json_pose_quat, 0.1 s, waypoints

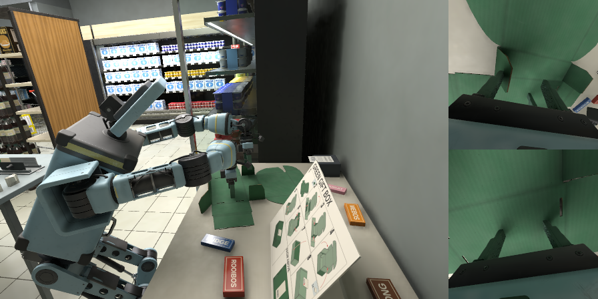R 575 31 15, 1 0 -100, -11 -99 0, 79. L 690 133 78, -4 -29 -96, -9 -95 29, 78. Base. Camera 387 -961 604, 16 92 -35, 98 -19 -7
{"right": {"position": [0.575, 0.031, 0.015], "rotation": [0.000, -0.998, 0.056, -0.004], "gripper": 0.079}, "left": {"position": [0.690, 0.133, 0.078], "rotation": [0.147, 0.988, -0.050, -0.012], "gripper": 0.078}, "base": [0.000, 0.000, 0.000]}

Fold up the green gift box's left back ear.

{"right": {"position": [0.575, 0.030, 0.001], "rotation": [0.005, -0.999, 0.049, -0.001], "gripper": 0.080}, "left": {"position": [0.691, 0.122, 0.065], "rotation": [0.182, 0.982, -0.050, -0.013], "gripper": 0.056}}
